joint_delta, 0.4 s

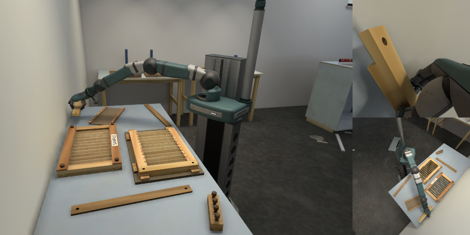R joints 59 75 45 5 -33, 491 -715 71, -9 -48 -87, 83 -52 21, 33, tips 15 22 124, 21 69 126, 4 71 125. Torso joints 681. Base. Camera 1181 707 617, -71 -60 -37, -65 75 5

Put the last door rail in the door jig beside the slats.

R450377702426500485t503528491i499480494m500490497 B500500500
